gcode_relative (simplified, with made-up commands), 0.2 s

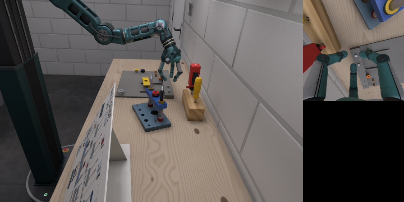R 651 -73 138, 5 2 -100, -68 74 -2, 36, tips 0 -27 153, 23 13 152, -23 13 152. Base. Camera 499 -1008 547, 6 86 -51, 100 -4 4

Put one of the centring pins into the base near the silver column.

G91 G1 X3.1 Y41.8 Z-20.4 A-0.8 B1.1 C12.6 S36.6
